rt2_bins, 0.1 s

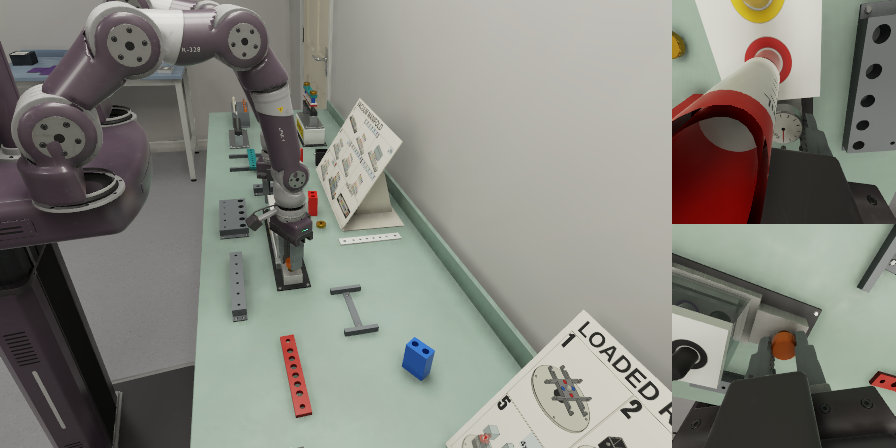R 420 -126 857, -1 0 -100, 43 -90 0, 26. L 452 177 859, 0 0 -100, -92 38 0, 40. Base. Camera 241 -871 1436, 30 79 -53, 94 -34 4

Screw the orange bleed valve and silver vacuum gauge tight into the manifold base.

0 128 128 128 128 128 89 254 128 127 128 128 128 86 173 128 128 128
